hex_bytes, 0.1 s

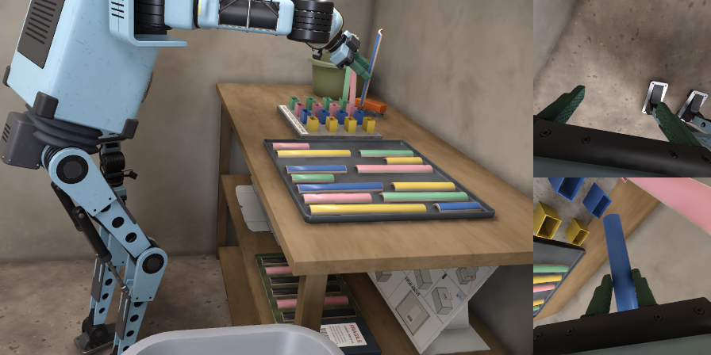R 314 275 1481, 79 60 6, 24 -40 88, 31. L -500 909 1693, 1 100 0, 61 0 -80, 110. Base. Camera 1287, 3 39 92, 100 -7 0

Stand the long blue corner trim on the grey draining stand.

82B88B8207A68075F1FD6800800800800800800000800800800
